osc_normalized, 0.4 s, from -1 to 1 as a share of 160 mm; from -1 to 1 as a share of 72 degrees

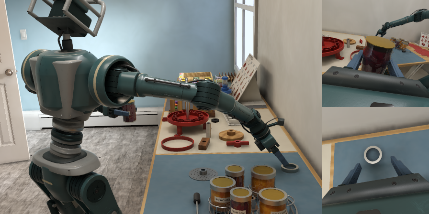R 510 -626 59, 39 -43 -82, -74 -67 0, 86. L 390 65 173, 25 -96 -9, -97 -26 0, 65. Base. Camera -841 -1188 699, 73 63 -28, 64 -77 -5

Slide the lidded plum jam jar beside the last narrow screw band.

[0.060, 0.002, -0.001, 0.000, 0.000, 0.007, -0.56, 0.041, -0.080, 0.000, 0.000, 0.000, 0.000, -0.01, -0.002, -0.001, 0.000]
